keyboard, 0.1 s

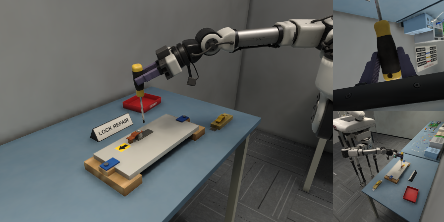R -79 214 677, -89 46 -7, 13 10 -99, 32. Base. Camera 459, 0 43 90, 100 -1 0

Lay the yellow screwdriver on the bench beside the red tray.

> d3 w9 i3 q1 l2 x32
